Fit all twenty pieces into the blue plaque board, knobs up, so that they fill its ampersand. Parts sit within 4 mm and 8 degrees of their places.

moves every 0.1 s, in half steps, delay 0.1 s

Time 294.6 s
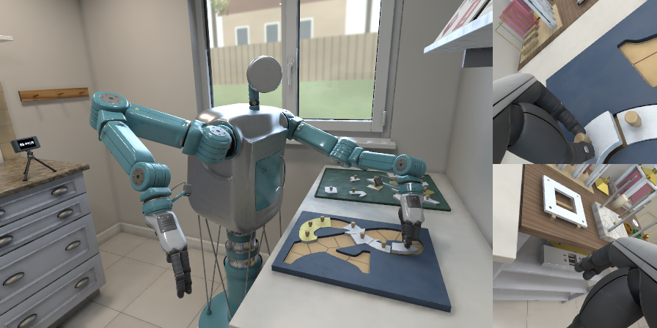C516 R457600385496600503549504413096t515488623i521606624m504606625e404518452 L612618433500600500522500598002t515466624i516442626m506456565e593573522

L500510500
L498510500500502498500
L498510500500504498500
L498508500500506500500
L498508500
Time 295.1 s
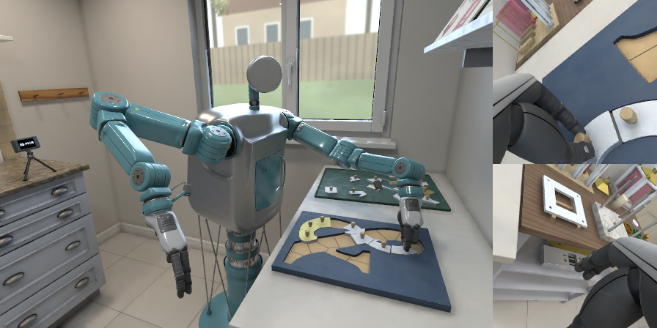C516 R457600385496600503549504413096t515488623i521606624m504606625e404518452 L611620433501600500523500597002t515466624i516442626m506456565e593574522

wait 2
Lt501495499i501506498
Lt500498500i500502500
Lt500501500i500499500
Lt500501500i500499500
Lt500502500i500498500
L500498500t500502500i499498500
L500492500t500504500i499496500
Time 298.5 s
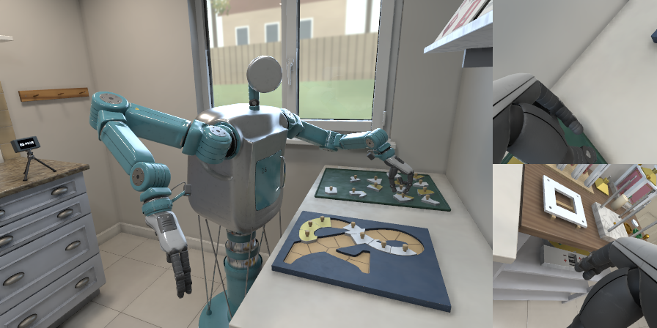C516 R457600385496600503549504413096t515488623i521606624m504606625e404518452 L649611518500600500414500551010t515471625i515436625m506457574e599577596

L539500587500462500500
L538500585500462500500
L540500585502462500500
L538500585502464500500
L539500587500464500500
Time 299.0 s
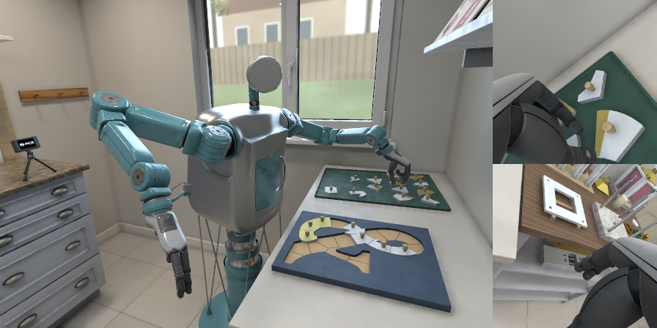C516 R457600385496600503549504413096t515488623i521606624m504606625e404517452 L659611541500600500402500518010t515471625i515436625m506457574e595572607

L539502587500462500500
L538500585500462500500e494480516
L538500585502462500500
L539500587502462500500
L539500587502462500500
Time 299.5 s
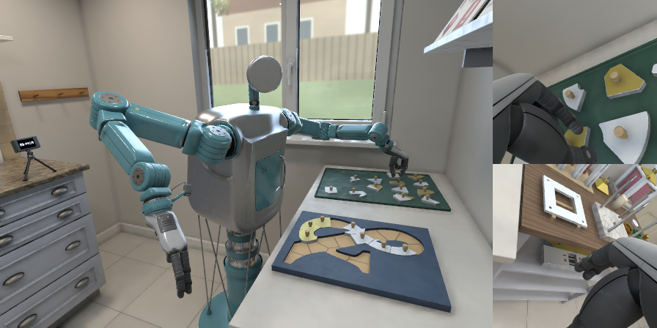C516 R457600385496600503549504413096t515488623i521606624m504606625e404517452 L670611565499600499402499483010t515471625i515436625m506457574e593567612

L538500585500462498500
L538500585500462498500
L538502585502462500500
L536504581502464500500
L532508571502470500500
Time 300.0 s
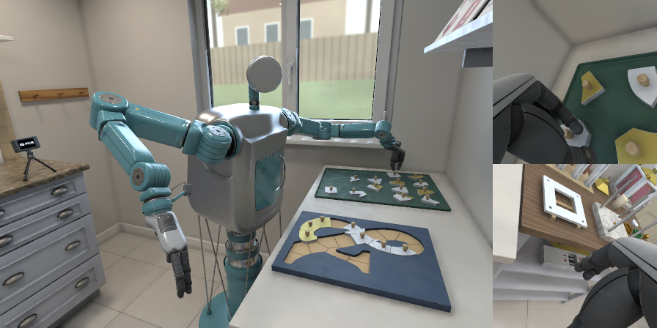C516 R457600385496600503549504413096t515488623i521606624m504606625e404518452 L680611588499600499414499449010t515471625i515436625m506457574e594567611

L526510557500476498500
L517508536500484498500
L509504518502492500500
L502504508502496500500
hold
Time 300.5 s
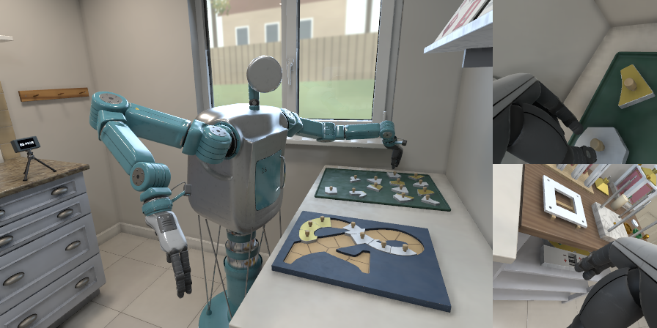C516 R457600385496600503549504413096t515488623i521606624m504606625e404517452 L686613601499600500425499433010t515471625i515436625m506457574e597568606

L500500500
hold
L502502500
L504512500
L504524500
L502530500
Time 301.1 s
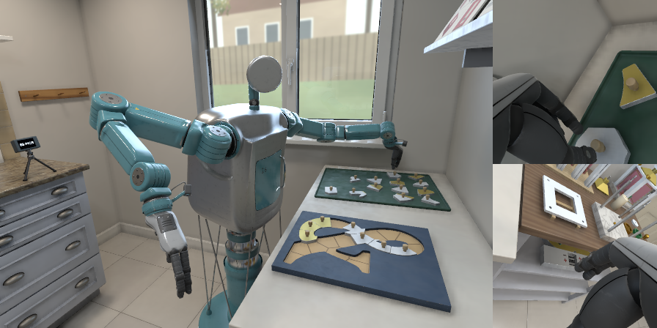C516 R457600385496600503549504413096t515488623i521606624m504606625e404517452 L687614601500600500426500433010t515471625i515436625m506457574e598569606

L502528500
L502524500
L500520500t500496499i500502500
L500512500t500493499i500504500
Lt500494500i500504500
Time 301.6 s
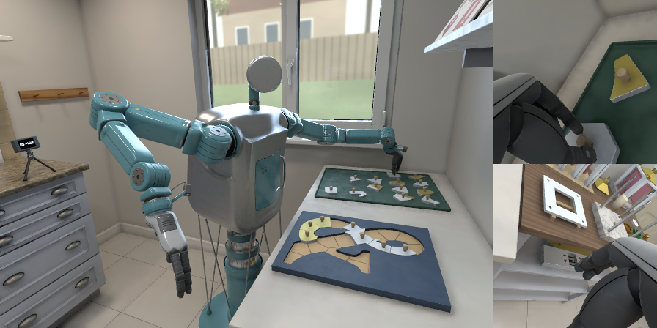C516 R457600385496600503549504413096t515488623i521606624m504606625e404517452 L687621601500600500426500433009t515470625i515436625m506457574e598571604

L500500500i500504500
Lt500501500i500501500
Lt501497499i501504499m500500499
Lm500500497
Lt501495499i501504499
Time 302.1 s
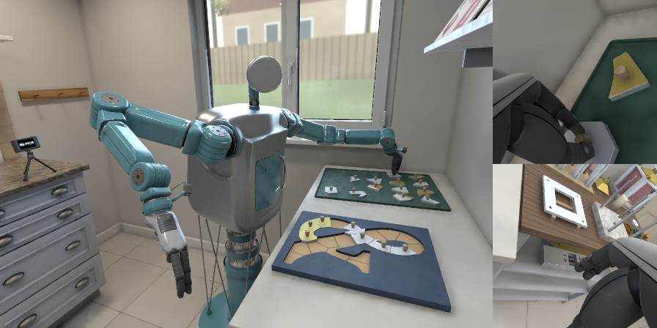C516 R457600385496600503549504413096t515488623i521606624m504606625e404517452 L687622601500600500426500433003t515466624i516440625m506457574e597571604

Lt500496499m500500497
L500492500m500500497
L500480500m500500497
L500466498500502500500
L498458494500504500500
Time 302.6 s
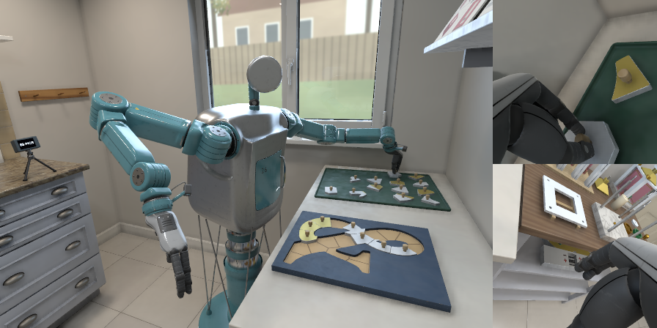C516 R457600385496600503549504413096t515488623i521606624m504606625e404518452 L687619602500600500426500433002t515465624i516440625m506456569e598571604

L489456482500510500500e495478520
L481460471500516500500
L471474455500526500500
L464488439500534500500t501496499i500504499
L460496433500538500500t501495499m500500499
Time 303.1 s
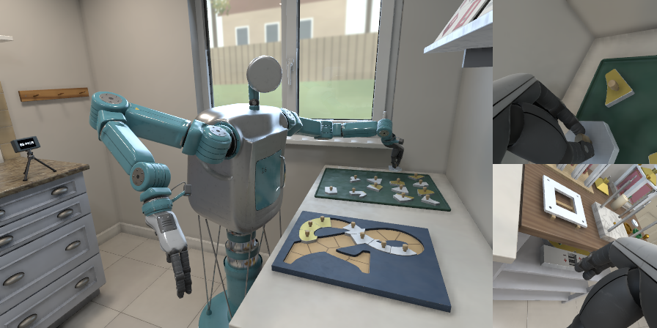C516 R457600385496600503549504413096t515488623i521606624m504606625e404517452 L682610593500600500416501446002t515465624i516440625m506456569e595566610

L458500431498538502500i500505498
L458500431498538502500t501494498i501506498m500500498
L458500429500538500500t501493498m500499498
L458500429500538500500i501506499m500499498
L458500431498540502500m500500498
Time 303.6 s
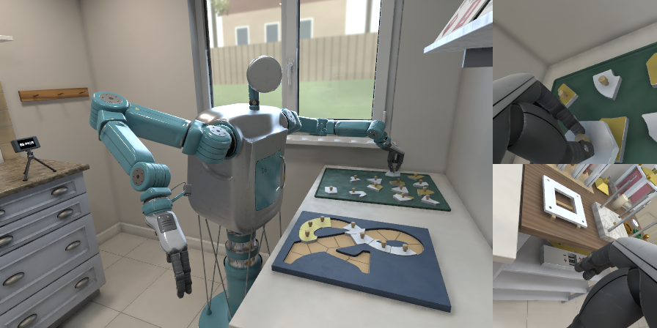C516 R457600385496600503549504413096t515488623i521606624m504606625e404517452 L671610575501600501402501478002t515464624i516440625m506456566e591563617

L458500431498540502500
L458500431500538500500
L458500431500538500500
L458500429498538500500
L458500429498538502500
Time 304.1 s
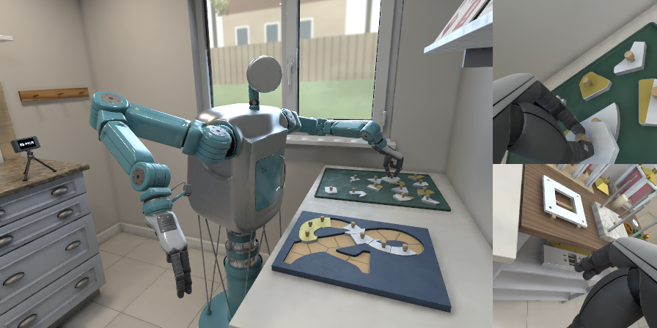C516 R457600385496600503549504413096t515488623i521606624m504606625e404517452 L659609556501600501401500515001t515464624i516440626m507456565e590563618

L458500431500540502500e508508490
L460498431500540500500
L458500431498538500500
L458500429498538500500
L458500429500538500500
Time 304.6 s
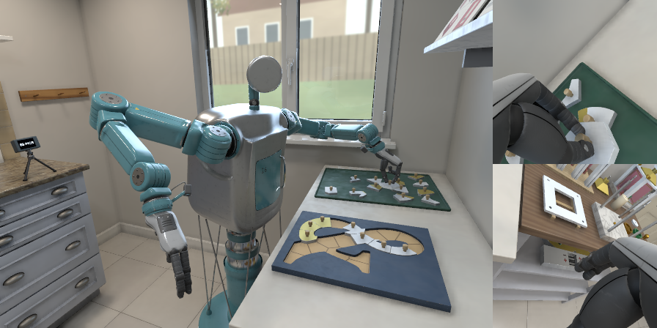C516 R457600385496600503549504413096t515488623i521606624m504606625e404517452 L648610537500600500413500549001t515464624i516440626m507456565e592566614

L458500431500538500500
L458500431500540502500
L458500431500540502500
L458500431500538500500
L458500431498538500500
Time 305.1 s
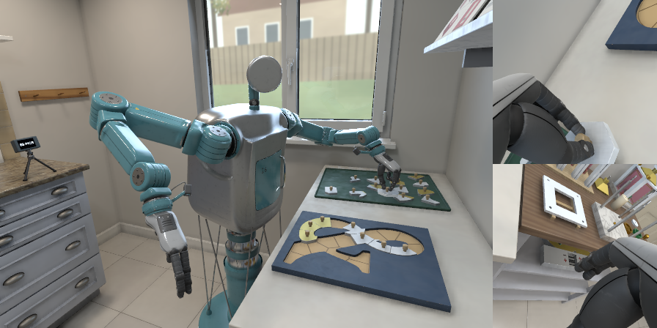C516 R457600385496600503549504413096t515488623i521606624m504606625e404517452 L636610518500600500436500577001t515464624i516440626m507456565e596573605

L458500431498538500500
L460500431500538500500
L458500429500538500500
L458498429500540500500
L458500431500540502500
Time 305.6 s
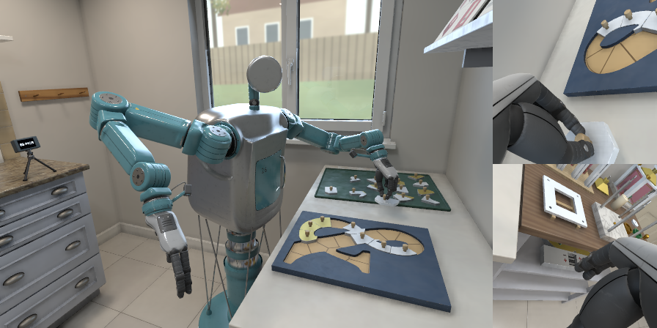C516 R457600385496600503549504413096t515488623i521606624m504606625e404517452 L625610499500600500468500595001t515464624i516440626m507456565e601579591

L458500431500538500500
L458500429498538500500
L458500431498538500500
L458500431500538500500
L458500431500538500500
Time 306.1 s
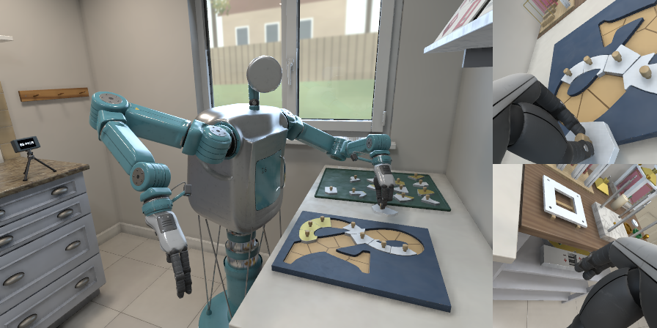C516 R457600385496600503549504413096t515488623i521606624m504606625e404517452 L614610480500600500504500600001t515464624i516440626m507456565e604582573

L458500431500538500500
L460504435500536500500
L464512439498534500500
L473520455498526500500
L481522471500516500500
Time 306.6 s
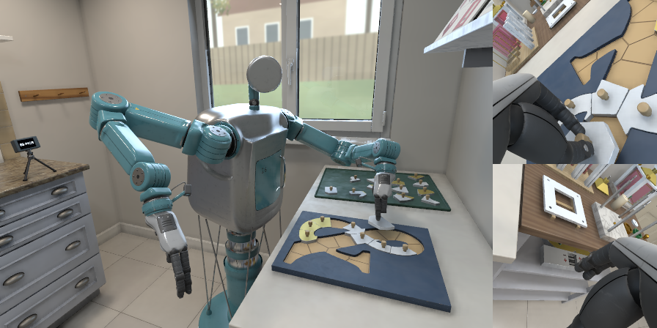C516 R457600385496600503549504413096t515488623i521606624m504606625e404517452 L603611463500600500537500593001t515464624i516440626m507456565e603582553

L492520484500508500500
L496516494
L500510500
hold
hold
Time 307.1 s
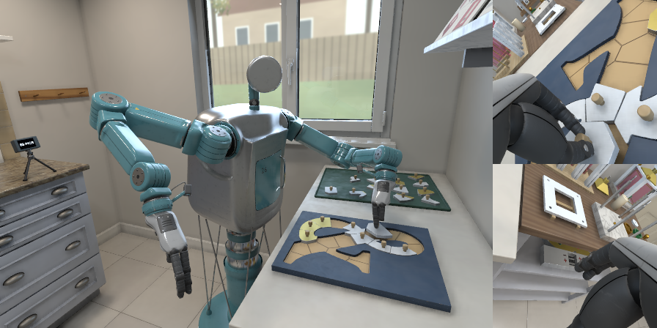C516 R457600385496600503549504413096t515488623i521606624m504606625e404518452 L601616460500600500542500591001t515464624i516440626m507456565e602583549

hold
L498502502498500500500
L496504502494498500500
L496504502492498500500
L498504502494498500500
L498506502
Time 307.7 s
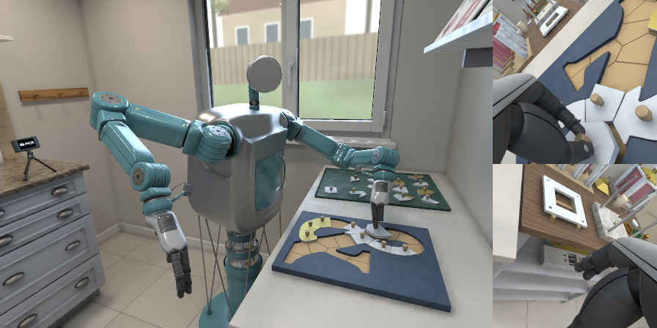C516 R457600385496600503549504413096t515488623i521606624m504606625e404517452 L601616460500600496541504591001t515464624i516440626m507456565e601585551

L498508500498500500500
L500508500
L500508500t500494498i501507497
L498510500
L494510500500502500500
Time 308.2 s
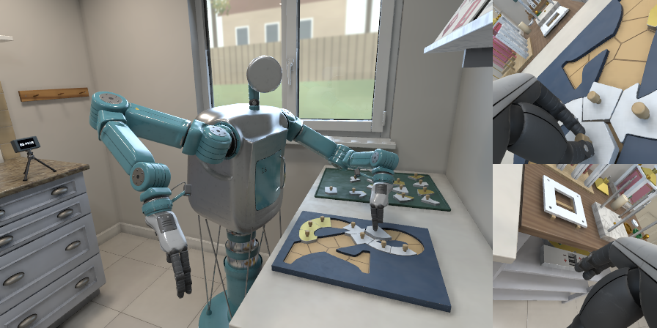C516 R457600385496600503549504413096t515488623i521606624m504606625e404517452 L601618460500600495541505591002t515465624i516441625m507456565e601586552

L494508500
L496508500500502500500
hold
hold
hold
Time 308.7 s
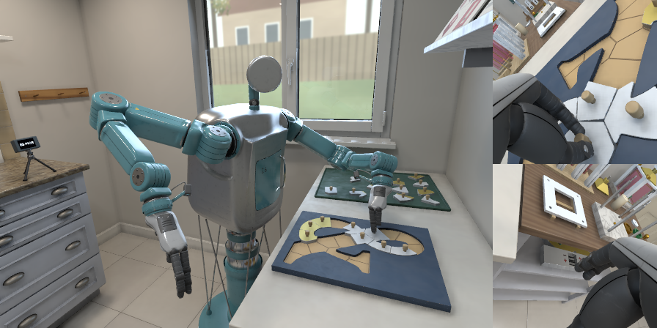C516 R457600385496600503549504413096t515488623i521606624m504606625e404517452 L600620460500600495542505591001t515464624i516441625m507456565e600587552

L500500500504500500500t500497499i500503499
L500500498506500500500t500501500i500501500
L500500498506500500500i500499500
L500498498506500500500t500501500i500498500
L500492500t500502500i500498500
L500484500502500500500i500498500
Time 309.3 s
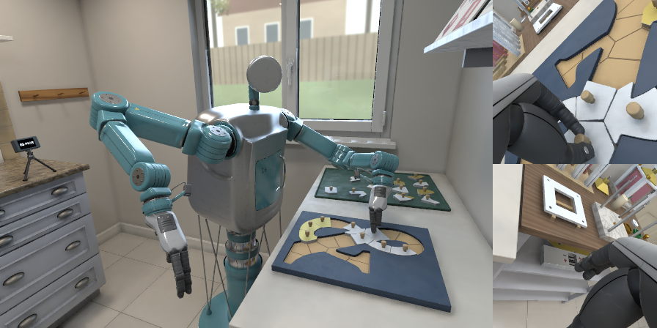C516 R457600385496600503549504413096t515488623i521606624m504606625e404518452 L600620460500600499542501591004t515466624i516439625m507456565e600586550

L502476502t500503500i500499500m500500502
L502468504500498500500e512482504
L506466516500494500500m500502504
L515472532500488500500t501501500i500499500m500502505
L526482555500478500500
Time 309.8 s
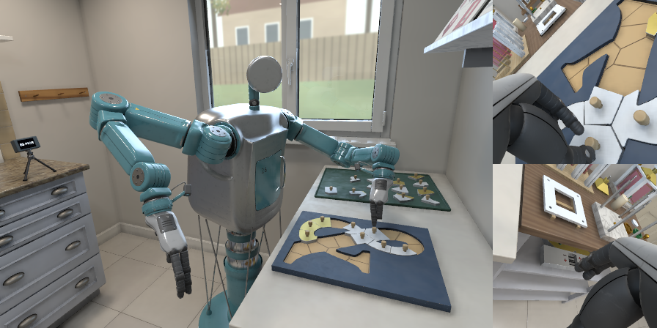C516 R457600385496600503549504413096t515488623i521606624m504606625e404518452 L600613462500600500540500592008t514469624i516437625m507457567e603582551

L534492575500470500500i499499500
L539496589500466500500m500500502
L541498595500464500500
L543500597500464500500m500499502
L543502597502464502500
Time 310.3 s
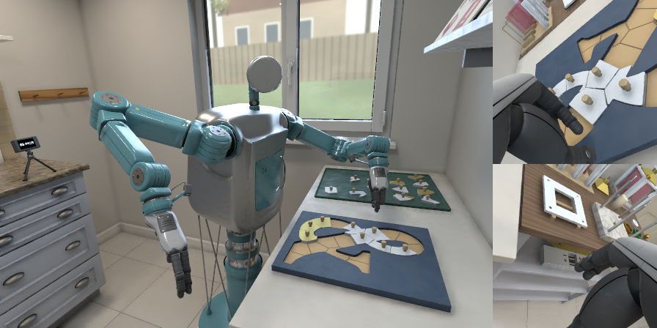C516 R457600385496600503549504413096t515488623i521606624m504606625e404517452 L609611482500600500514500599008t515470624i515436625m507458572e604582573

L543502597502462502500
L543500597500462500500m499499501
L543500597500462500500
L543500597500464500500m500499501
L543500597500464500500
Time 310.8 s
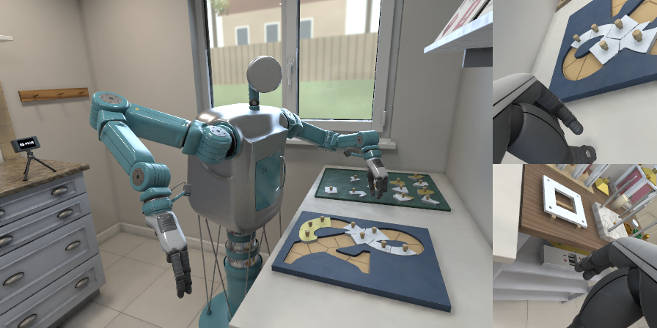C516 R457600385496600503549504413096t515488623i521606624m504606625e404517452 L621611508500600500479500598009t515470624i515436625m506457574e598576600

L543500597502462500500
L543500597502462500500
L543500597500464500500
L543500597500464500500
L543500597500462500500
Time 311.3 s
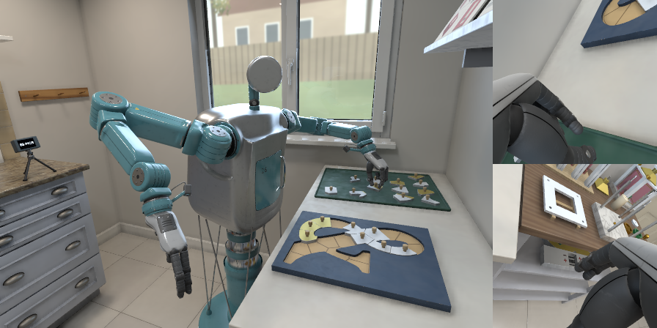C516 R457600385496600503549504413096t515488623i521606624m504606625e404518452 L632611535500600500447500585009t515470624i515436625m507456574e588559620

L543500597500462500500
L543500597502462500500
L543500597502462500500e476440511
L543502597500462500500e478456509
L543502597500464500500
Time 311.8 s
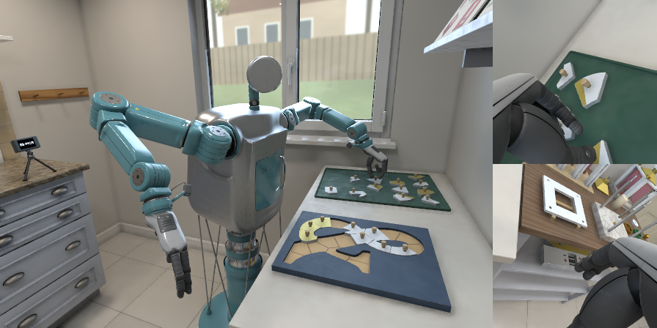C516 R457600385496600503549504413096t515488623i521606624m504606625e404518452 L644611561500600500421500561009t515470624i515436625m507456574e580537627

L541504595500464500500
L536508583500468500500
L530510565502474500500
L519510541502484500500
L509508522502492500500
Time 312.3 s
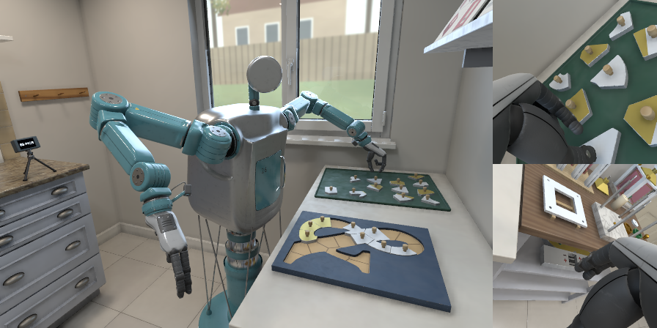C516 R457600385496600503549504413096t515488623i521606624m504606625e404518452 L654612584500600499406500534009t515470624i515436625m507456574e577532628

hold
hold
hold
L502512500
L502526500500500498500
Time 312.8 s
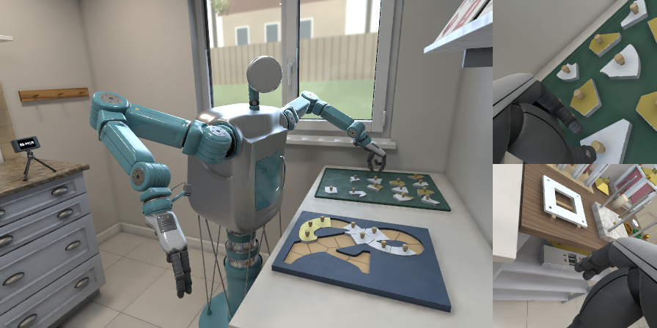C516 R457600385496600503549504413096t515488623i521606624m504606625e404517452 L655613587500600500405500530009t515470624i515436625m507456574e578532628

L502532500
L502530500
L500526500
L500520500t500498500i500502500
L500512500t500496500i501504500
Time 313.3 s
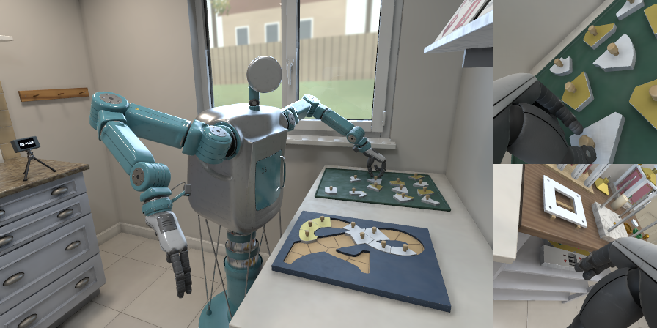C516 R457600385496600503549504413096t515488623i521606624m504606625e404517452 L656621587500600500405500530009t515470624i515436625m507456574e579536627

Lt500496500i501504500
Lt500496500i501504500
L500500500t500496500i500504500
Lt500499500i500502500
Lt500496498i500505498m500500498
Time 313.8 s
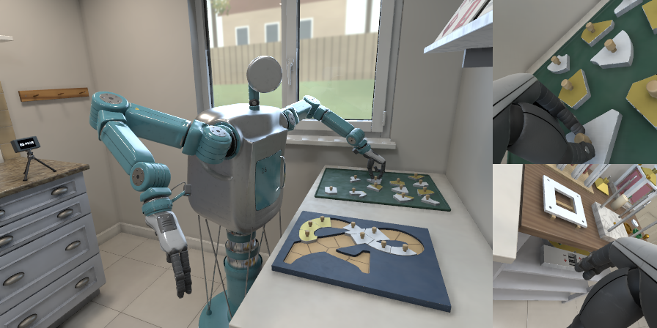C516 R457600385496600503549504413096t515488623i521606624m504606625e404517452 L656622587500600500405500530003t515466625i516440626m507456574e580537627

Lt500494498i501506498m500500497
Lt500492498i501507498m500500497
L500490500m500500497
L500480500m500500497
L500466496m500500497
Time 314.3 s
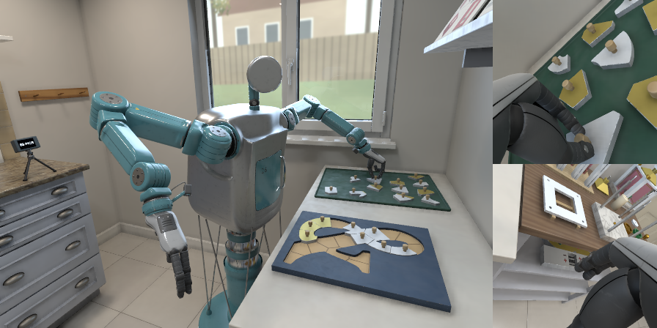C516 R457600385496600503549504413096t515488623i521606624m504606625e404518452 L656621587500600500405500530002t515465624i516441625m507456570e579537627

L498458490
L491456474500502500500m500500497
L485460452
L476474429500504502500
L469488407500506502500t501494498m500499498
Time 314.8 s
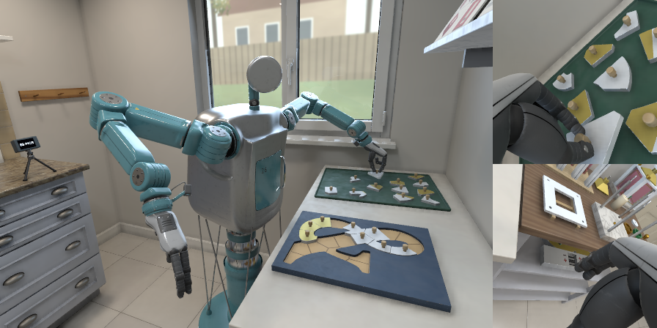C516 R457600385496600503549504413096t515488623i521606624m504606625e404517452 L653610579501600500405500531002t515465624i516441626m507456566e578532628

L465498395500506500500
L465500393498506500500
L465498393498506500500
L465498393500504500500
L463500391500504500500
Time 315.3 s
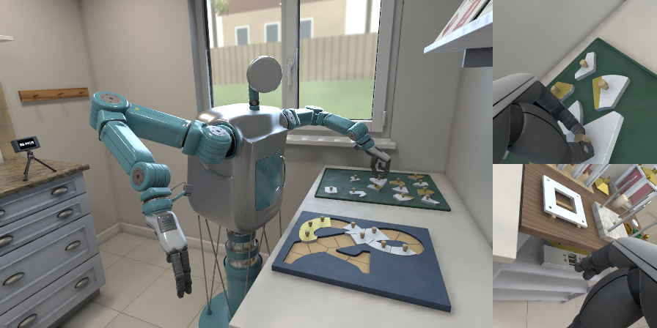C516 R457600385496600503549504413096t515488623i521606624m504606625e404517452 L644609551500600500407500537002t515465624i516441625m507455565e584548625

L463500391500506500500e542598431
L465500393500506500500e542584419
L465500393500506500500e539574409
L463502391500506500500e537564401
L463502391500506500500
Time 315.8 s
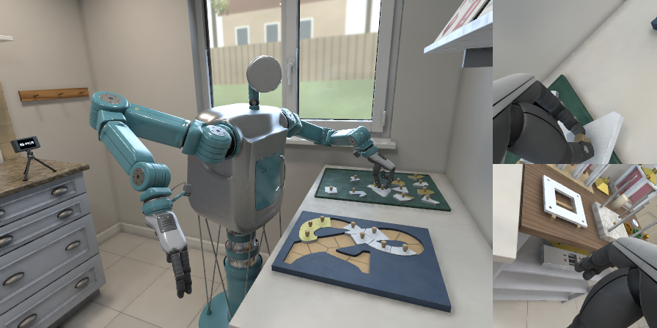C516 R457600385496600503549504413096t515488623i521606624m504606625e404517452 L634609522500600500409500541002t515465624i516441625m507455565e595574605

L463502393500506500500
L463500393500506500500
L463500393500506500500
L465500391500506500500
L465500393498506500500
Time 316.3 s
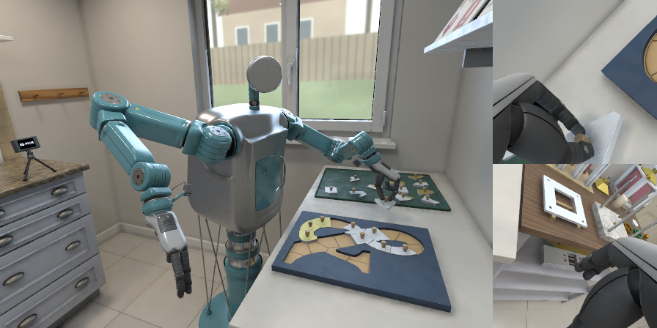C516 R457600385496600503549504413096t515488623i521606624m504606625e404517452 L624610493500600500411500546002t515465624i516441625m507455565e602585576

L465500395498506498500e497500398
L465504399e491496404
L467512407500504500500
L476520429
L485524452498504500500
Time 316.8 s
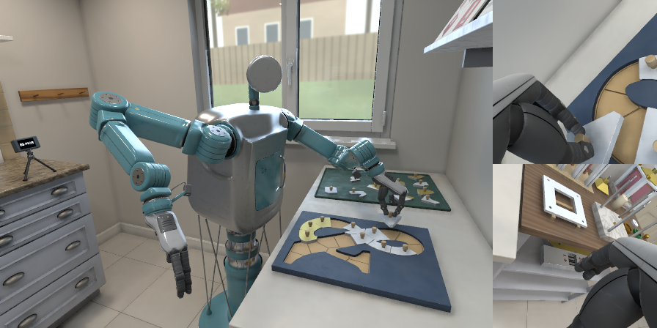C516 R457600385496600503549504413096t515488623i521606624m504606625e404517452 L615611466500600500413500550002t515465624i516441625m507455565e600586549

L491522478
L498516492
L500508498
L500504500
hold
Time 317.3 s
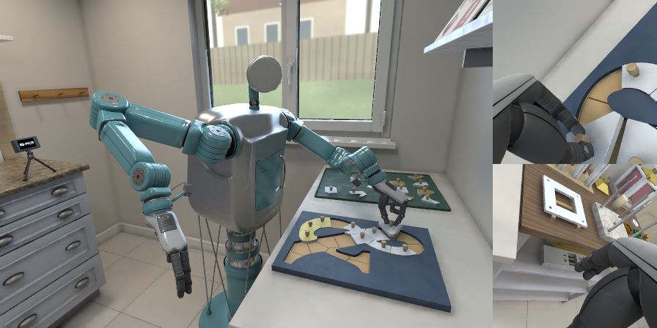C516 R457600385496600503549504413096t515488623i521606624m504606625e404517452 L614616461500600500414500551002t515465624i516441625m507455565e597588544

hold
L500502502498492498500
L498506502494488494500
L498510500496492496500
L500510500
